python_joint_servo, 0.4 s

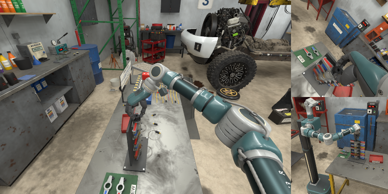R joints 85 19 -74 63 111 -81 -59, 599 40 1108, 1 1 -100, -22 98 1, 21, tips 17 28 124, 24 64 126, 6 64 126, -10 43 56, -22 42 51. Torso joints 766. Base. Camera 142 -2 1508, 84 0 -55, 0 -100 0
arm.servo_j([1.490, 0.333, -1.288, 1.105, 1.941, -1.415, -1.038])
arm.gripper.move(0.021)
arm.move_thumb(0.017, 0.028, 0.124)
arm.move_index(0.024, 0.064, 0.126)
arm.move_middle(0.006, 0.064, 0.126)
arm.move_ring(-0.010, 0.043, 0.056)
arm.move_little(-0.022, 0.042, 0.051)
torso.move(0.766)
base.move(0.000, 0.000, 0.000)

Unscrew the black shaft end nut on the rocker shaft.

arm.servo_j([1.493, 0.333, -1.292, 1.102, 1.934, -1.411, -1.023])
arm.gripper.move(0.023)
arm.move_thumb(0.017, 0.027, 0.124)
arm.move_index(0.024, 0.065, 0.126)
arm.move_middle(0.006, 0.065, 0.126)
arm.move_little(-0.021, 0.042, 0.051)
